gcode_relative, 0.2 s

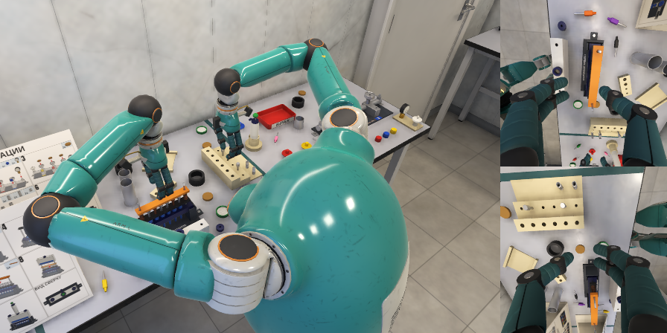R 367 -200 193, 0 0 -100, -94 34 -1, 29, tips 0 -24 145, 12 22 146, -12 23 147. L 407 57 220, 0 1 -100, 94 -34 -1, 46, tips 0 32 145, 12 -31 147, -12 -30 146. Base. Camera -146 509 924, 38 -63 -67, -84 -55 4

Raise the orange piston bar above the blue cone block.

T1 G91 G1 X0.0 Y0.0 Z0.0 A0.0 B0.0 C0.0 S29.3
T2 G91 G1 X19.5 Y-3.4 Z-4.2
